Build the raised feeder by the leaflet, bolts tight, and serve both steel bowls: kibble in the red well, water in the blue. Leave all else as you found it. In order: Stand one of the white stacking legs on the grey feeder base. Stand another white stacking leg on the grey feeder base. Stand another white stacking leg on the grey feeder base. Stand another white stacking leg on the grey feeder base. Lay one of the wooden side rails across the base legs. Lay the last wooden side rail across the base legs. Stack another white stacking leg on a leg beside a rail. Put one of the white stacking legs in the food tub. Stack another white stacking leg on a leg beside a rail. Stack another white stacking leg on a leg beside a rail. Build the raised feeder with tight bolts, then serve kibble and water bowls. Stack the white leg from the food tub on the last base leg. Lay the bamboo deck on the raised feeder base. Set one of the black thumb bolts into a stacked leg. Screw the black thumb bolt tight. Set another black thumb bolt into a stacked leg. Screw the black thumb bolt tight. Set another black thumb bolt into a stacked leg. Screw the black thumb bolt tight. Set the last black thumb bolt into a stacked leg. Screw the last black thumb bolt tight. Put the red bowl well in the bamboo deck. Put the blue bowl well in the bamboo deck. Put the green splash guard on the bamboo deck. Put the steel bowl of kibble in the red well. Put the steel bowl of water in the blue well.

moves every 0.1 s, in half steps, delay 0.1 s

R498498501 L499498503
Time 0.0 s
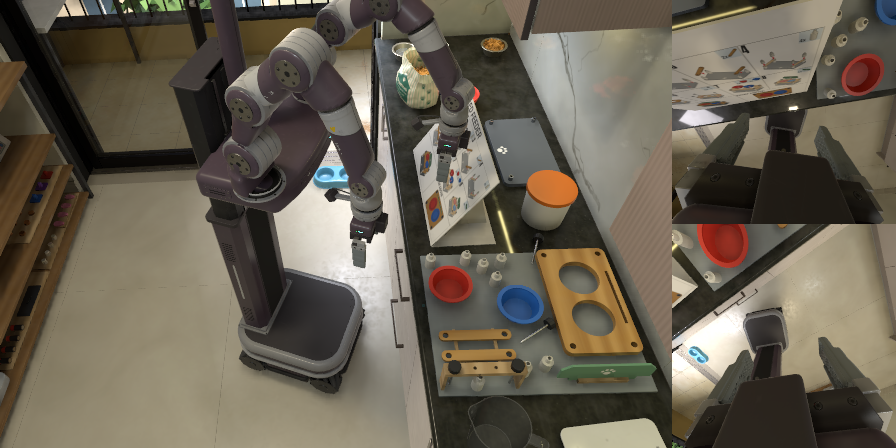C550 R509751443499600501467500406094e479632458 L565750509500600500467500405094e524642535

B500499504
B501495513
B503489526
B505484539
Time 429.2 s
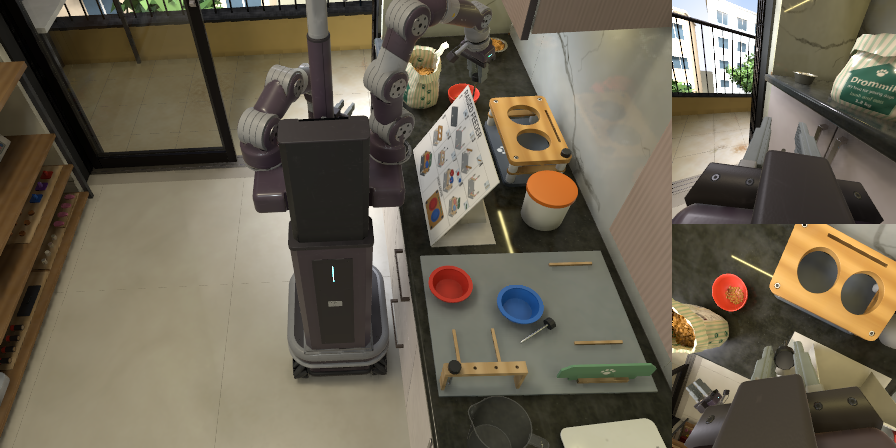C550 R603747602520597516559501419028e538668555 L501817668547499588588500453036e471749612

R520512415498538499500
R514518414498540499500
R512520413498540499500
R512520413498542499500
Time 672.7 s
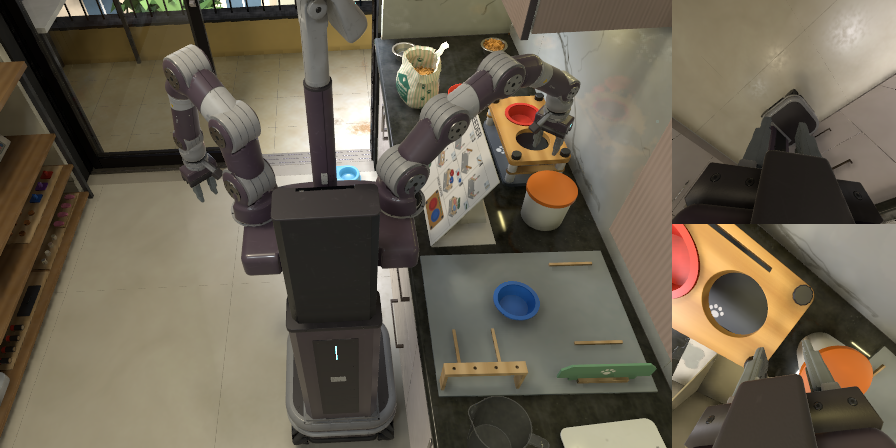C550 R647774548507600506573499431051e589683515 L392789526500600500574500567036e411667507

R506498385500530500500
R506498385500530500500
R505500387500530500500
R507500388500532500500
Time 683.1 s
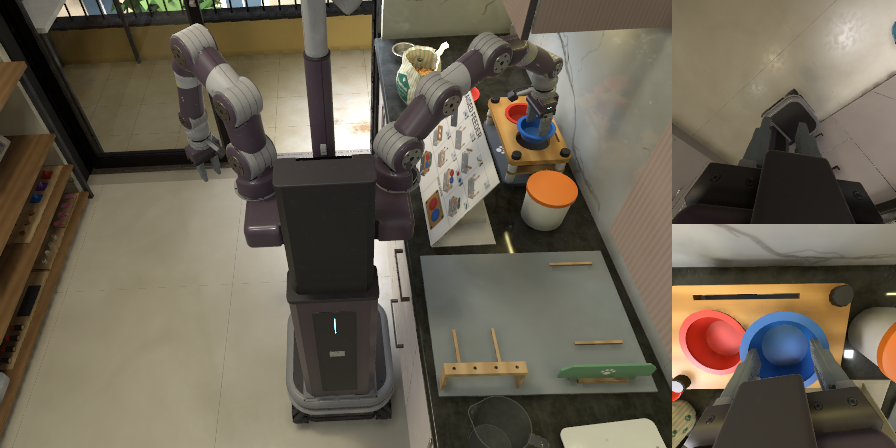C550 R647777577511599501520499402071e588687539 L391790549500600499575501567036e411667527

hold
hold
hold
hold
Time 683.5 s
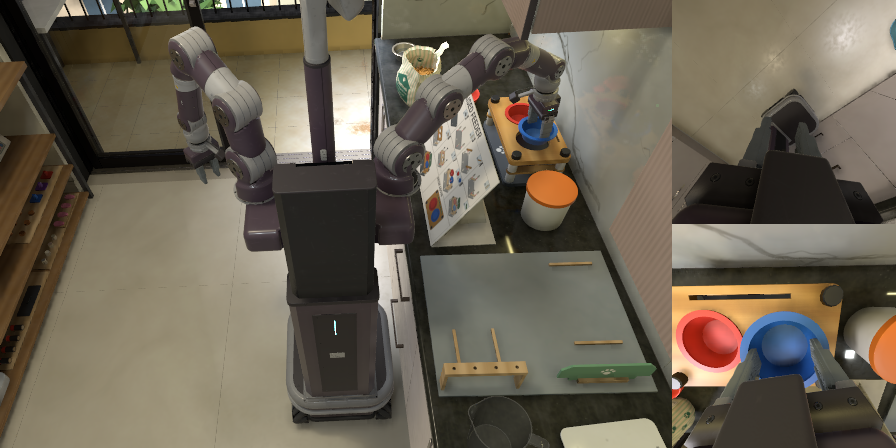C550 R647776573511599503520500402071e588686540 L391789545500600501574500567036e411667527

hold
hold
hold
hold
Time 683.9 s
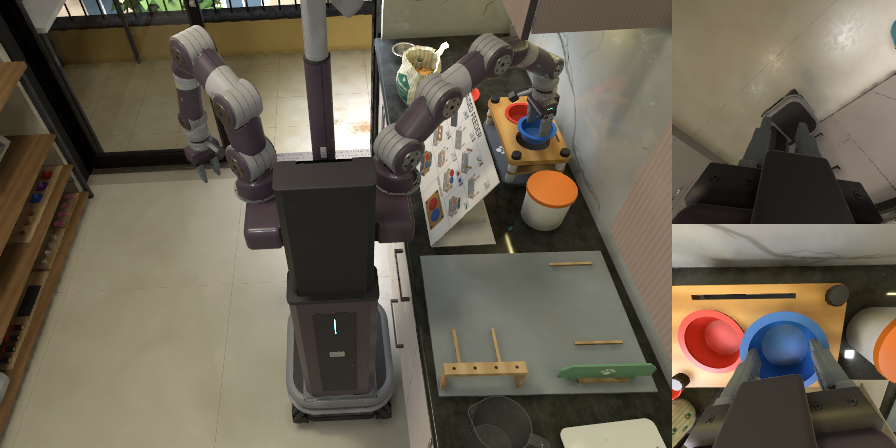C550 R647776574511599502520500402071e588687540 L391789546500600500574500567036e411667528

hold
hold
hold
hold
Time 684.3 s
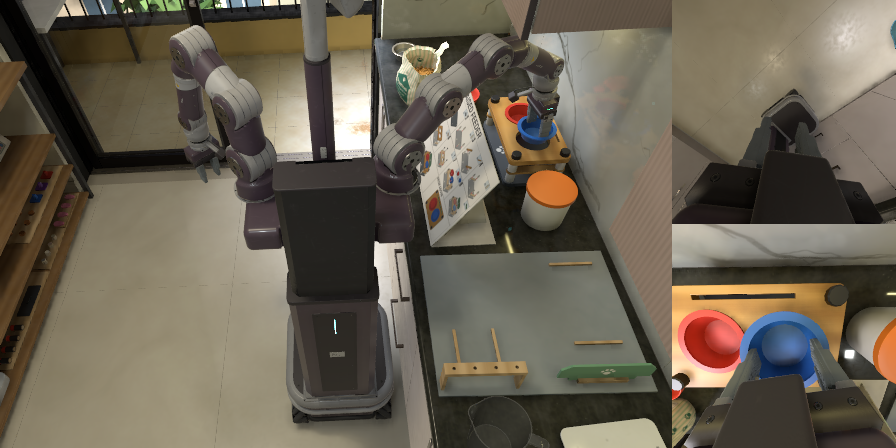C550 R647776574511599502520500402071e588687540 L391789546500600500574500567036e411667528

hold
hold
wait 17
R498506499
R498514499499500497500
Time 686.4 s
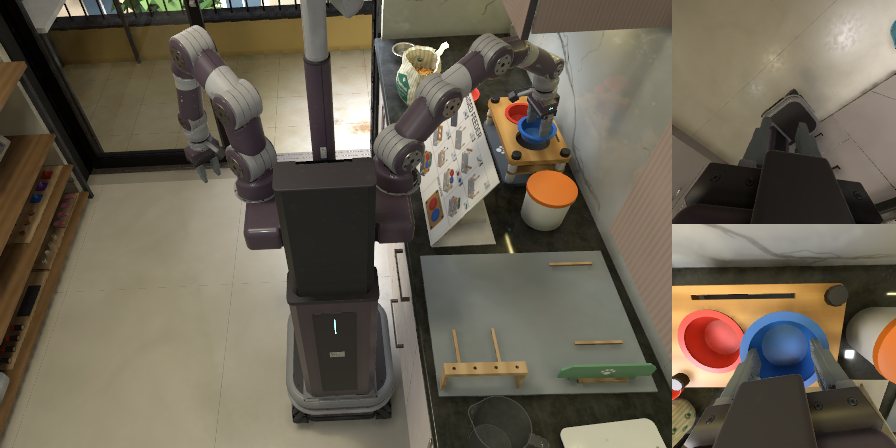C550 R647776574511599502520500402071e588687540 L391789546500600500574500567036e411667528

R499518502
R499520502501500498500
R498520499
R499520497
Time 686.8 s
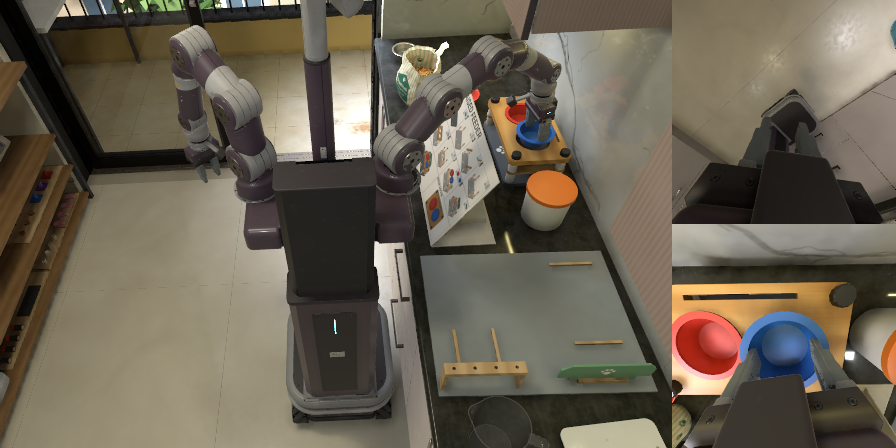C550 R647781575512599502520499402071e589689541 L391789546500600500574500567036e411667528

R499520497
R498520499
R498520499
R498520499
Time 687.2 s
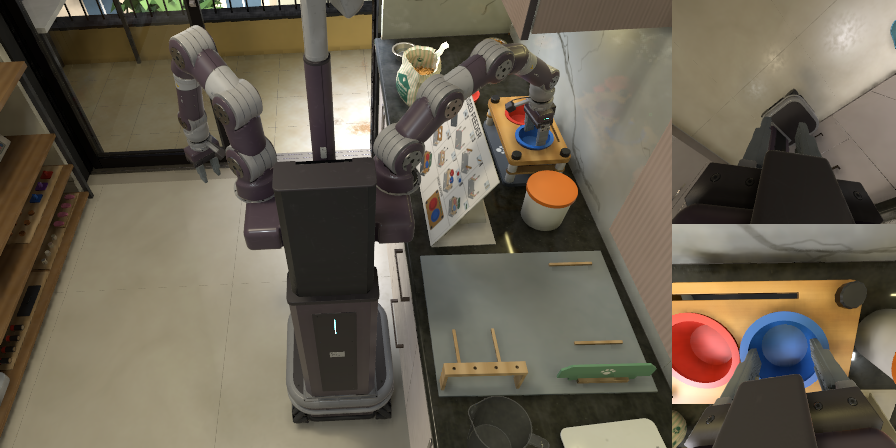C550 R647786575512599502520499402072e590691541 L391789546500600500574500567036e411667528

hold
hold
hold
hold
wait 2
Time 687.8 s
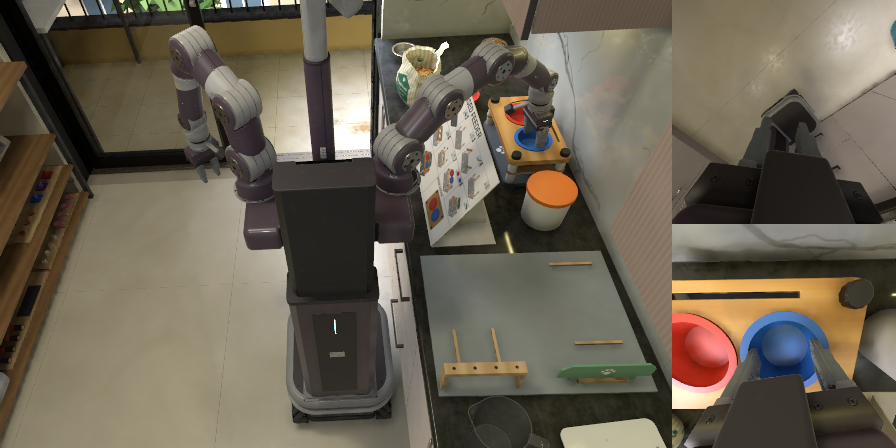C550 R647787574512599502520499402072e591693542 L391789546500600500574500567036e411667528

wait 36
R498502499500500500490
R498502499500500500490
R501502498500500500490
R501498498501500498489
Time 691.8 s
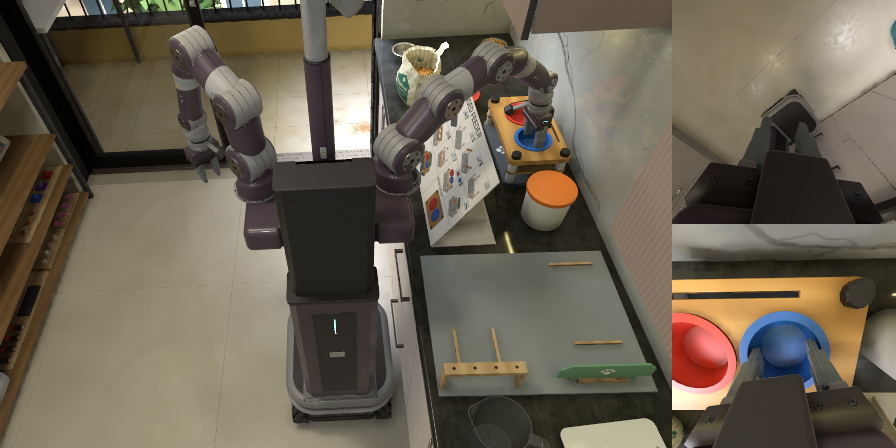C550 R647788575512599502520499402057e591693542 L391789546500600500574500567036e411667528

hold
hold
R496486498
R492464498
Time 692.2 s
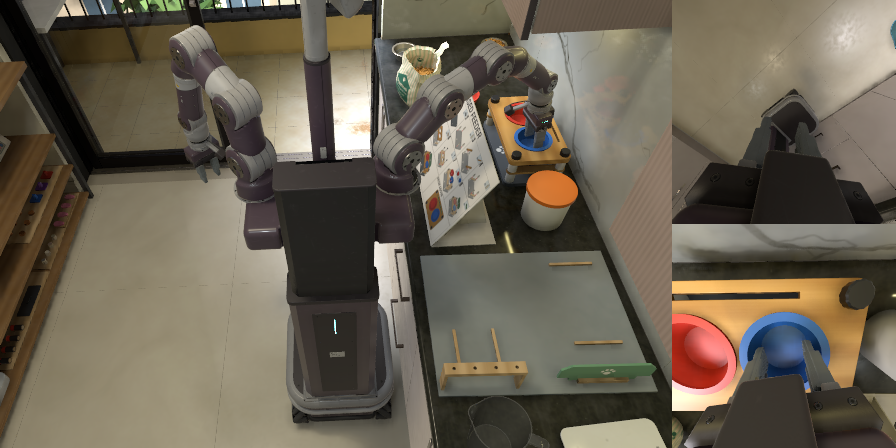C550 R647788574513599502520500402051e591693542 L391789546500600500574500567036e411667528

R497446488500502500500
R511444468500506500500
R529456443501512498500
R546480422500516496500
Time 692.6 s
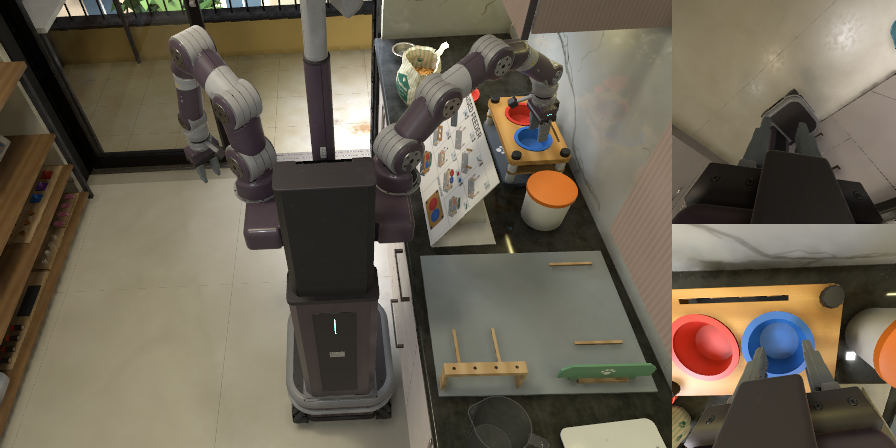C550 R648778570513599502517500402051e589687539 L391789546500600500574500567036e411667528

R553498408500514496486
R551500402499506497500
R545492402499498497500
R541486400499496497500
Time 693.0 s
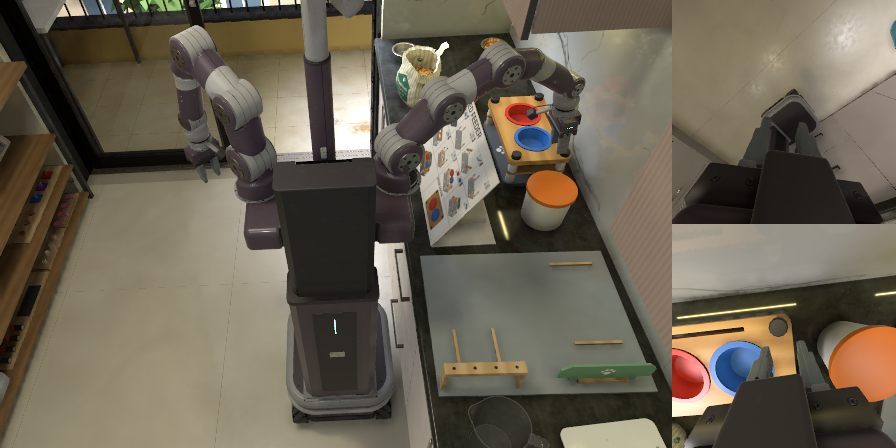C550 R660777552516599501510500401037e593686530 L391789546500600500574500567036e411667528

R538484398499496497500
R536486397498494499500
R530484401500498496500
R520484407500510491500
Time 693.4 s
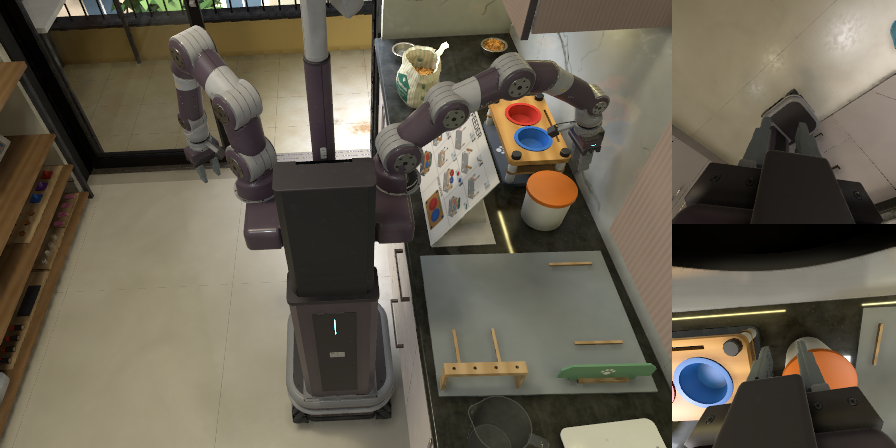C550 R668774531517599502514500401037e597687519 L391789546500600500574500567036e411667528

R509482416501522485500
R501480423500530482500
R495480431498532481500
R488484441498532481500
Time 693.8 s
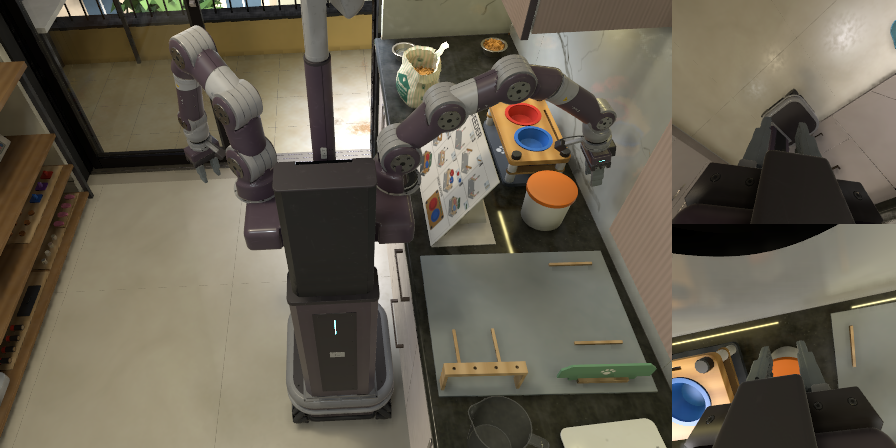C550 R670771513527596499498500400037e595682510 L391789546500600500574500567036e411667528

R477488456499522484500
R462492468500510487500
R444496487500494491500
R425504509500478496500
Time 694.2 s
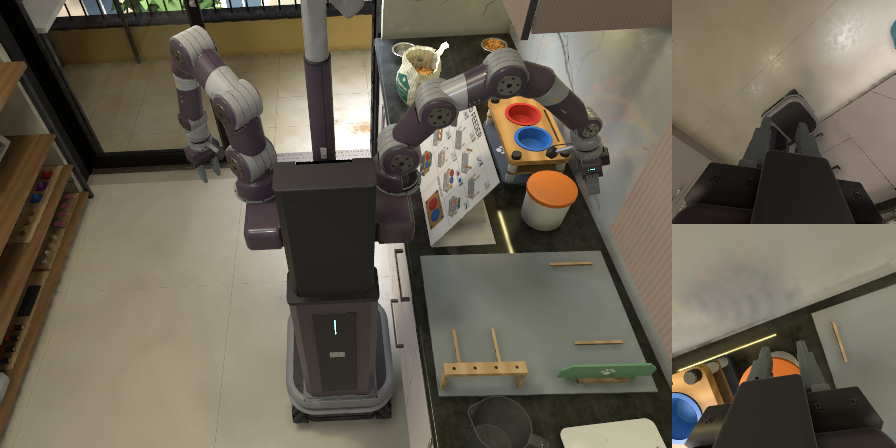C550 R665769504538593495485501401037e588676506 L391789546500600500574500567036e411667528

R423506521498472499500
R437506521497476501500
R460506514496484503500
R483504507499492502500
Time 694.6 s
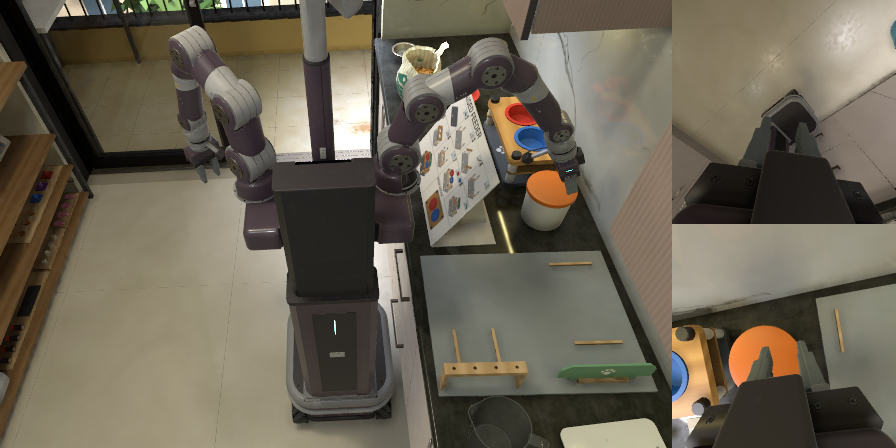C550 R651770507539592501502500400037e579669506 L391789546500600500574500567036e411667528

R496500503
hold
hold
hold
hold
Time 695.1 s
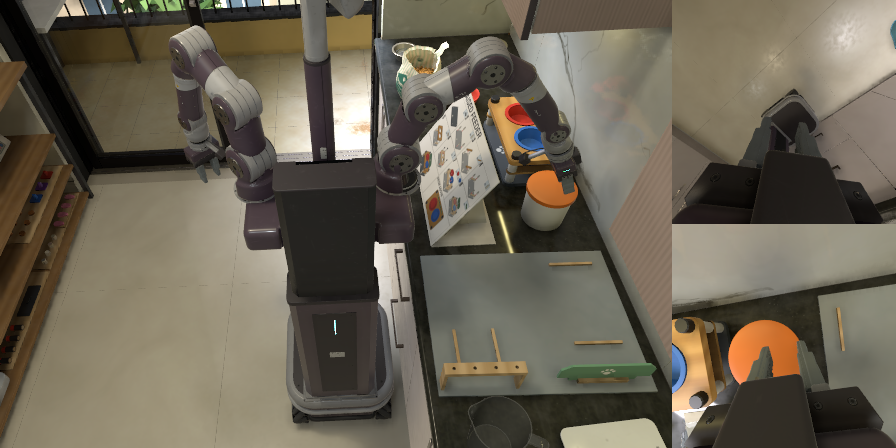C550 R650771508539592501504500400037e578668506 L391789546500600500574500567036e411667528

R499500502
hold
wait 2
B498500500
B491500500
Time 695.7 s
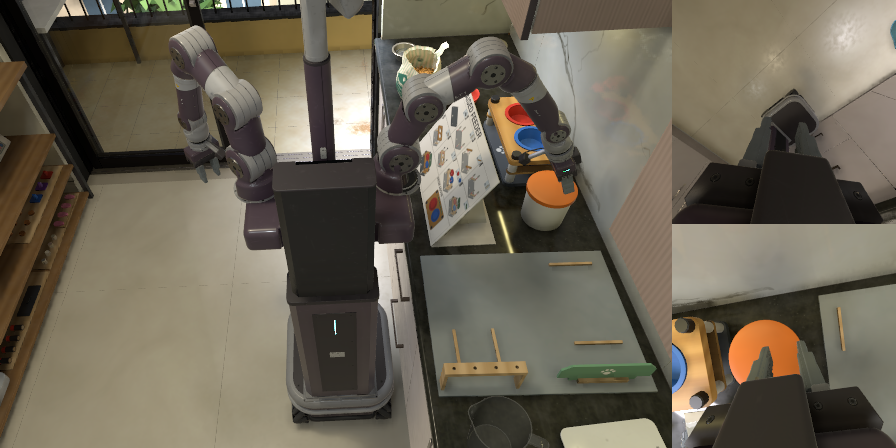C550 R650771508539592501504500400037e578669506 L391789546500600500574500567036e411667528

R498498499 B481500500
B470500500
B460500500
B451500500
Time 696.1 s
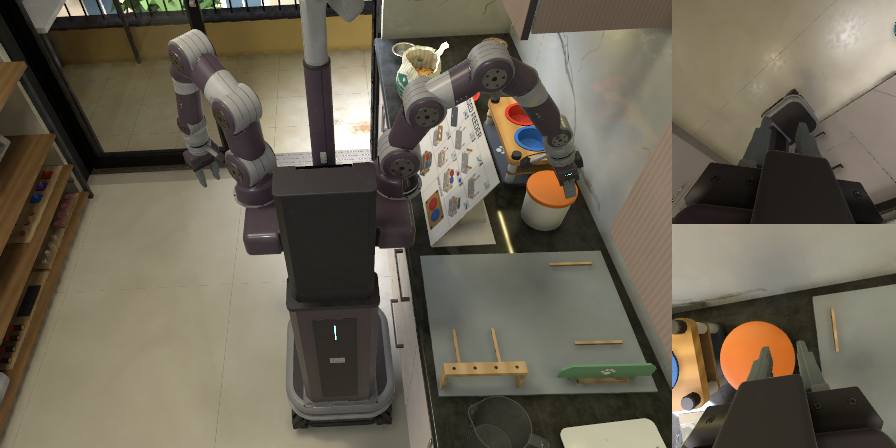C550 R650771502539592501504499400037e578668499 L391789540500600500574500567036e411667520

B443500500
B437500500
B434500500
B432500500
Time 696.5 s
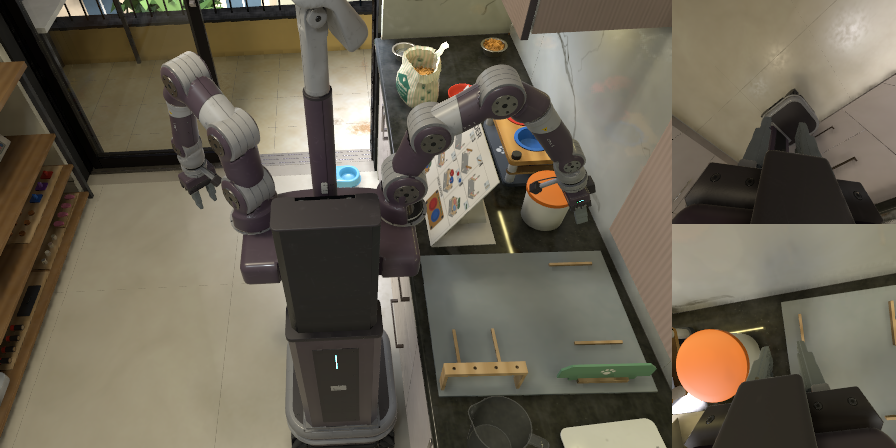C550 R651771478539592501504500400037e579668476 L392789516500600500574500567036e412667497

B431500501
B432500501
B434500500
B440500500
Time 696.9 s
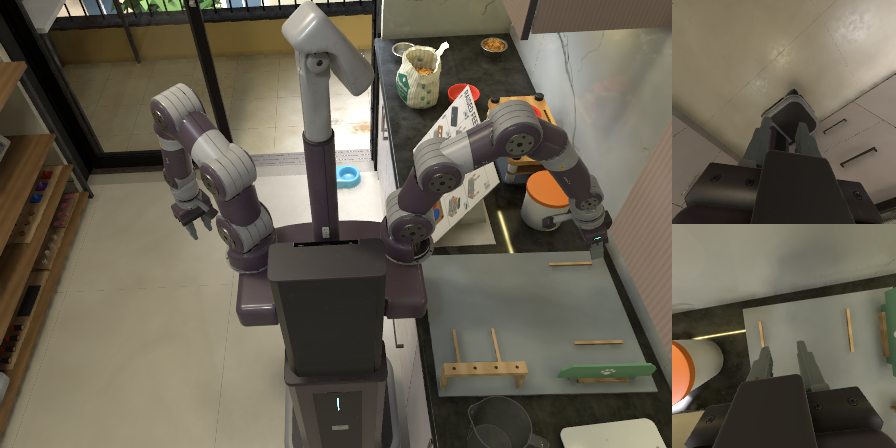C550 R652771449539592502505500400037e580668447 L393789487500600500574500567036e413667468

B446500500
B454500500
B464500500
B474500500
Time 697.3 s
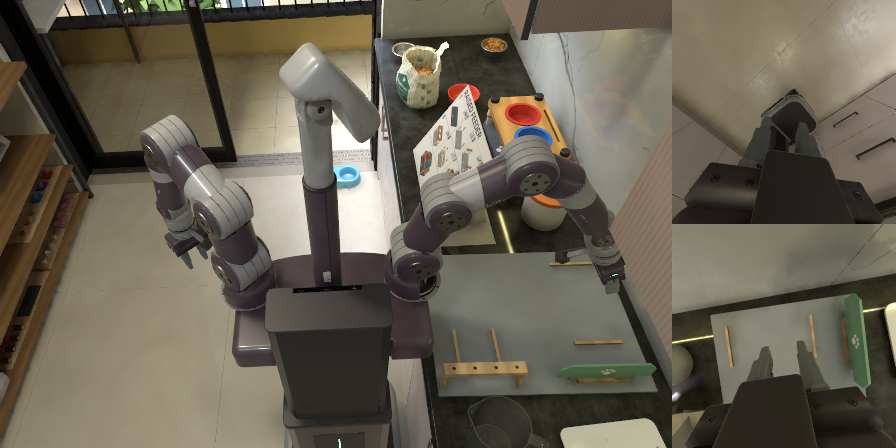C550 R652771425539592502504500400037e580668424 L394789463500600501574500567036e413667445

B485500500
hold
hold
hold
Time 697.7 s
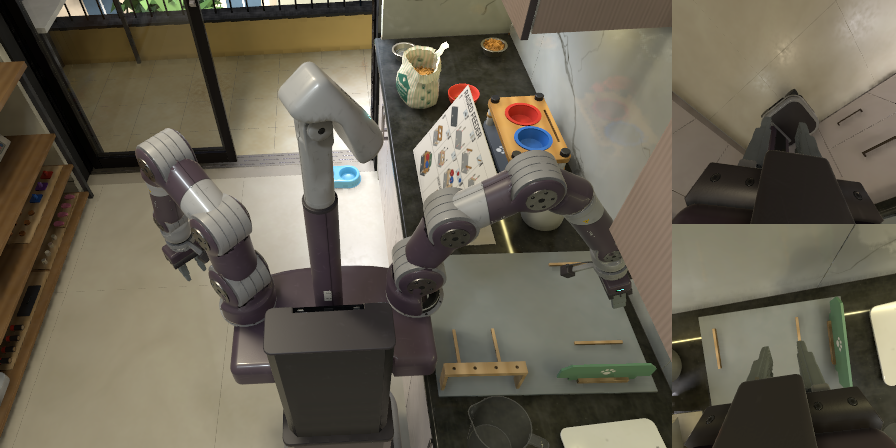C550 R653771418539592502504500400037e581668416 L394789455500600501574500567036e414667438

hold
hold
hold
hold
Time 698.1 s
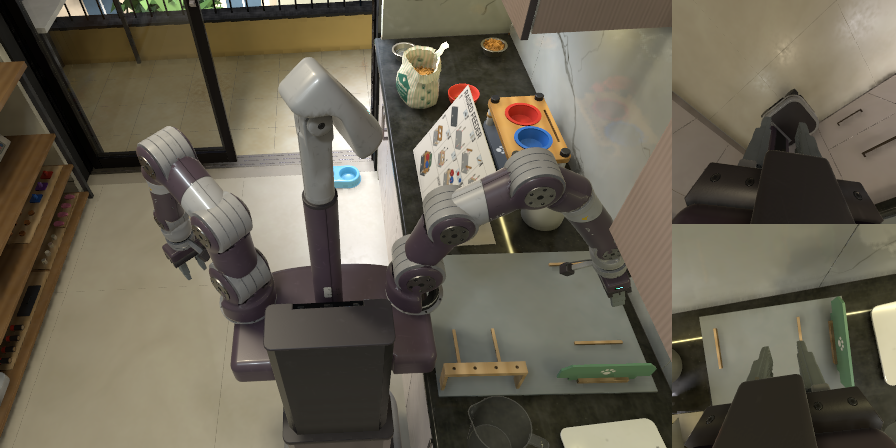C550 R653771419539592502504500400037e581668416 L394789456500600500574500567036e414667438

R499498502
hold
hold
R493508488499500497500
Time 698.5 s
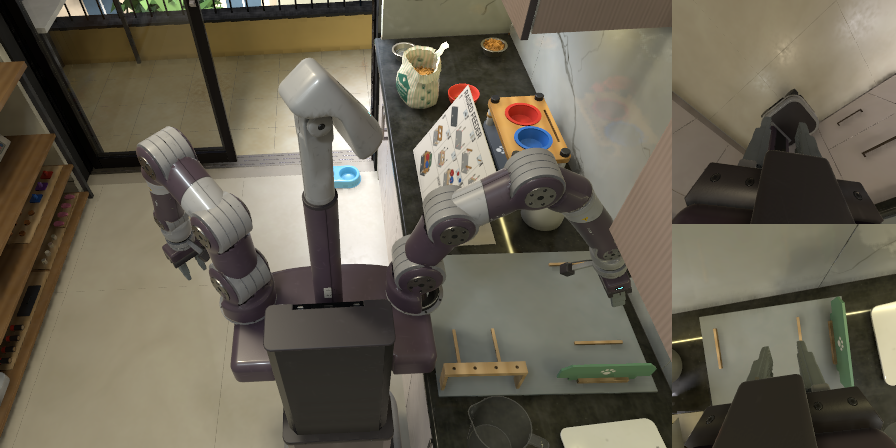C550 R653771419539592502504500400037e581668416 L394789456500600500574500567036e414667438

R484518473497500496500
R476532453496502494500
R469542441495504491500
R469540441497504492500
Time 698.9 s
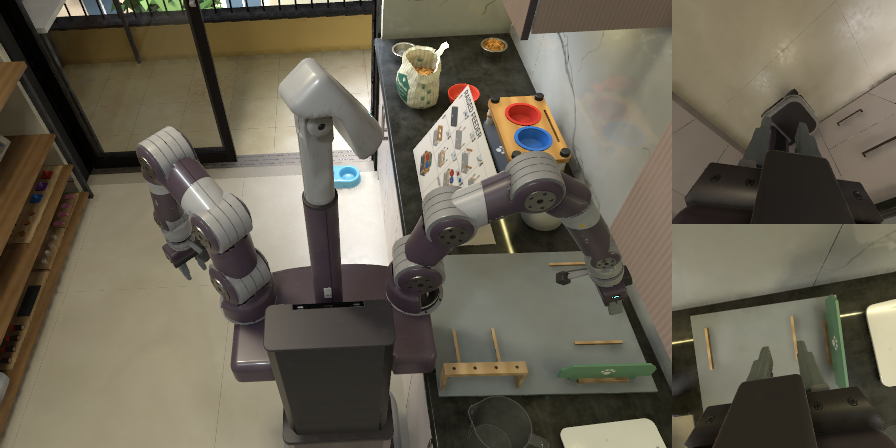C550 R650775414541591500504498400037e581669414 L394789456500600500574500567036e414667438

R472534447501502494500
R476530453503502493500e448556479 Le499500502
R476526466503502493500
R483520476504502495500
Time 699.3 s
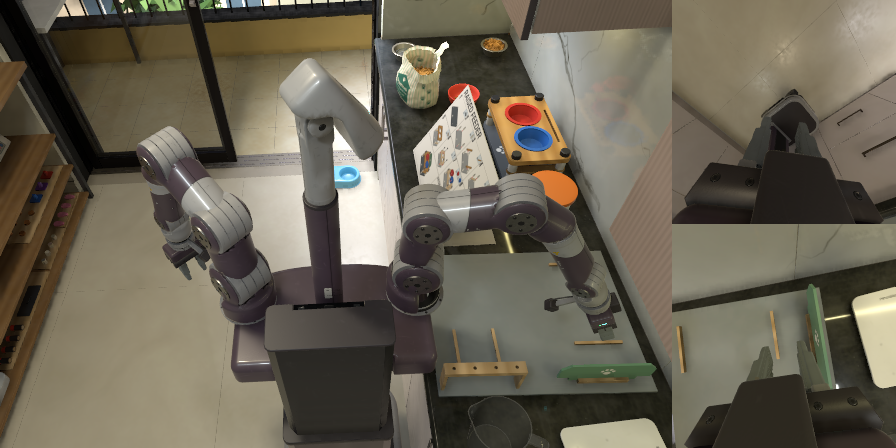C550 R645783402546589499502498400037e574678409 L394789456500600500574500567036e414667438

R493510488
hold
R498500499
hold
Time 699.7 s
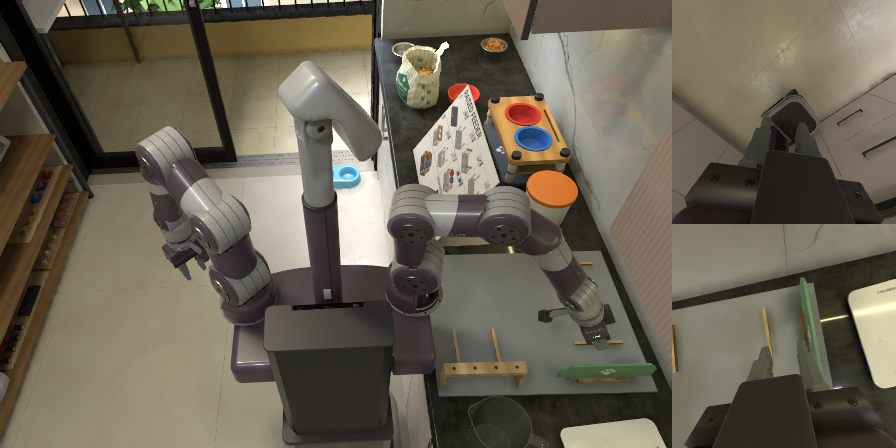C550 R643785399548588501501501400037e569683408 L394789456500600500574500567036e413667438

hold
R506502483
R512508466
R518516449499502502500
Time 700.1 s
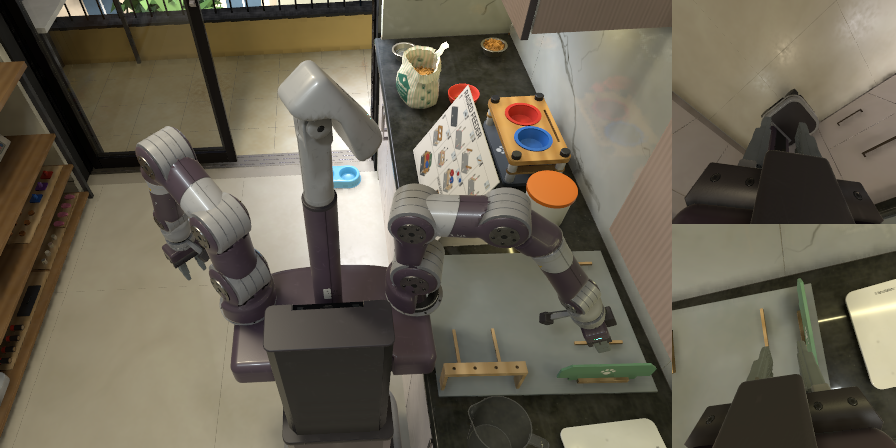C550 R644786397548588501501500400037e570684407 L394789456500600500574500567036e413667438

R523520442
R526530455
R526538475
R523538489
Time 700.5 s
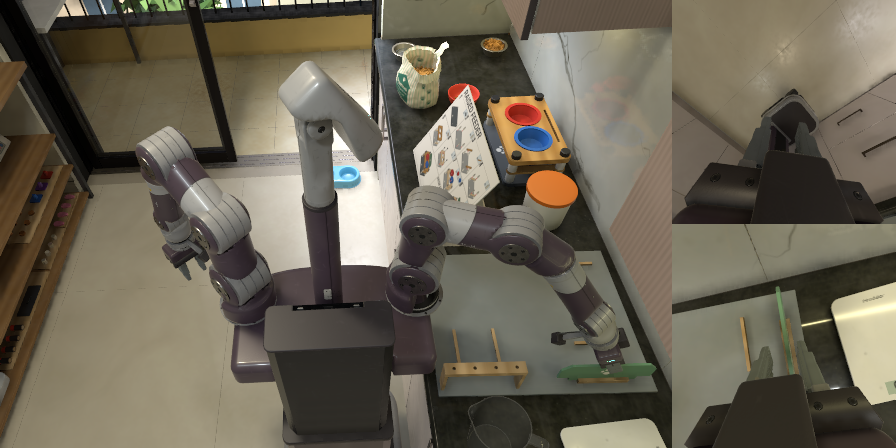C550 R649792387547588501500501400037e575689402 L394789456500600500574500567036e413667438

R519530498
R511516501
R504504502
hold
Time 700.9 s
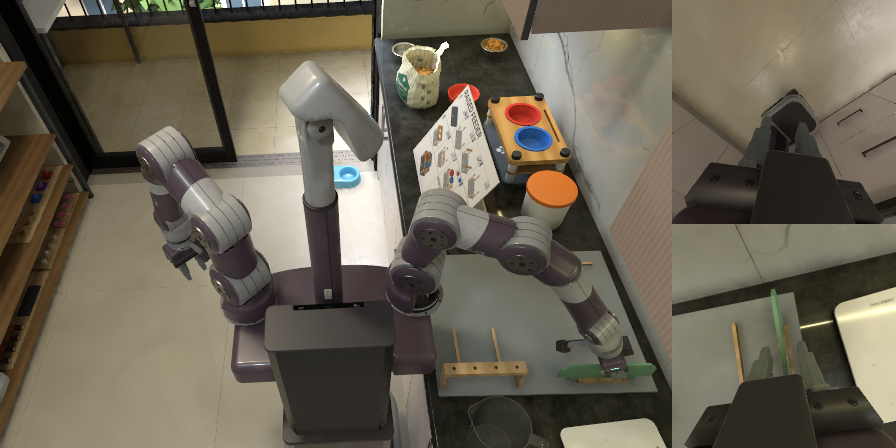C550 R652797386547588500500500400037e579696401 L394789456500600500574500567036e413667438

R497498501500500500464
hold
hold
hold
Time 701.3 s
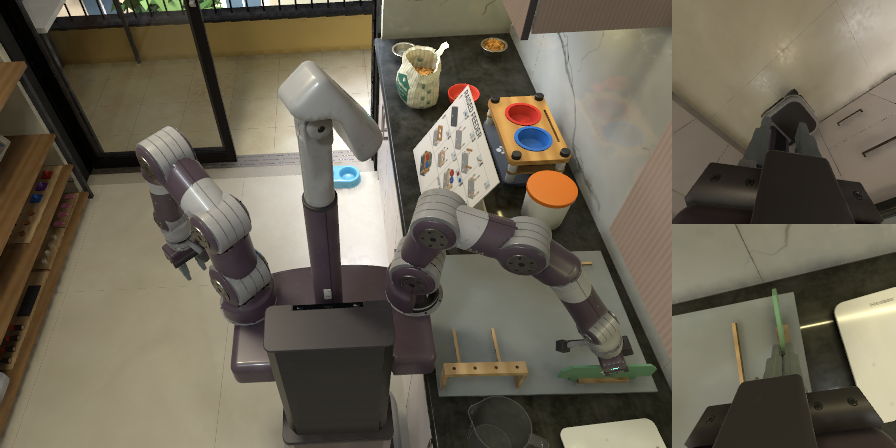C550 R652797386547588500500500400005e579696401 L394789456500600500574500567036e413667438

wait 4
R501500498
hold
hold
R498476499
R496454500497500501500
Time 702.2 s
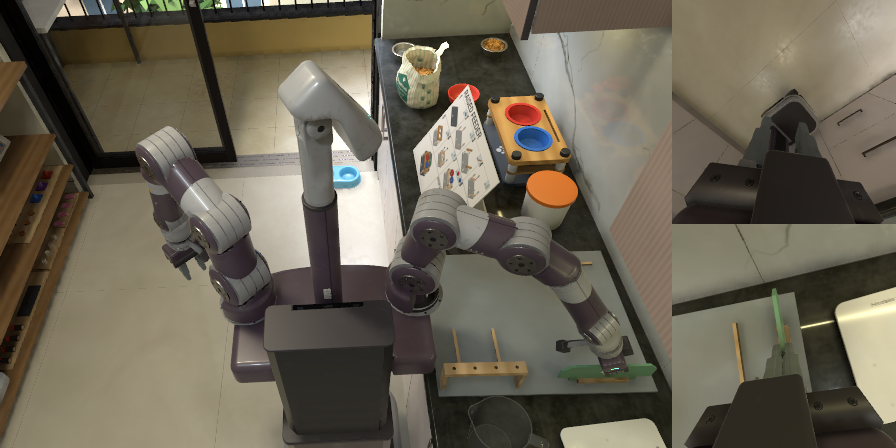C550 R652797386547588501500501400005e579696400 L394789456500600500574500567036e413667438

R478440509492500507500
R455442520487498514500
R427454536487496518500e496406522 Le501500498
R409468547491494523500
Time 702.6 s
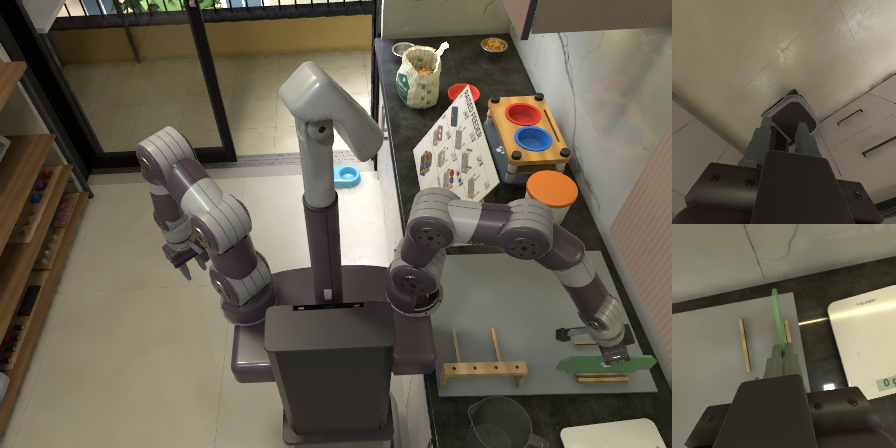C550 R648787388543590496501495400005e578683403 L394789456500600500574500567036e413667438

R402474553497494525500
R399476554501492525500
R397474553504492524500
R397474553506490525500
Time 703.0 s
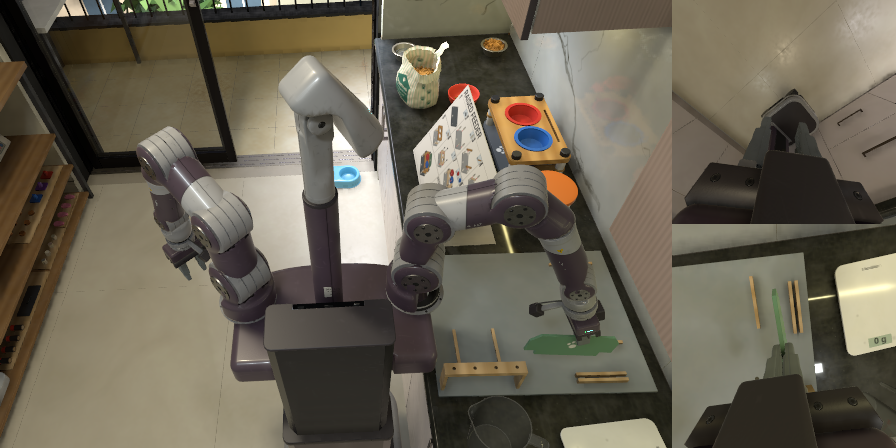C550 R628780398529596494506492401005e571669408 L394789456500600500574500567036e414667438

R399474554506488525500
R398474555506486525500
R399476554504484524500
R406476548502482523500
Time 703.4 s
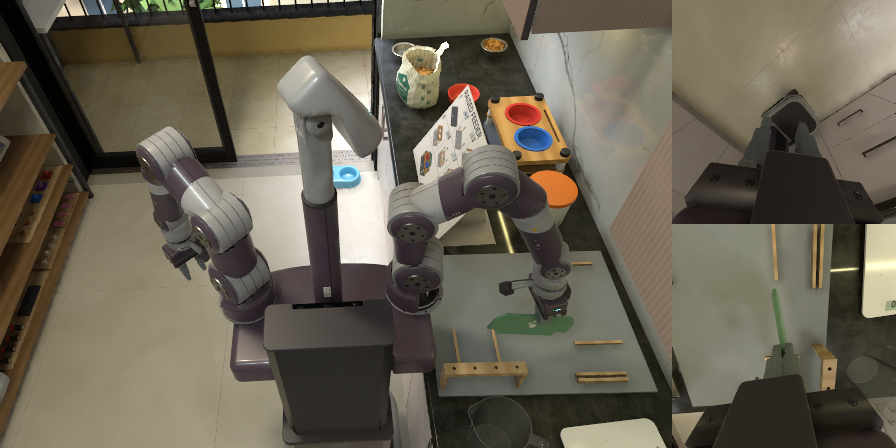C550 R607775408513599499515497401005e558662413 L394789456500600500574500567036e414667438

R426480538500484518500
R459486525500488509500
R519490516502490486500
R577488510503492461500
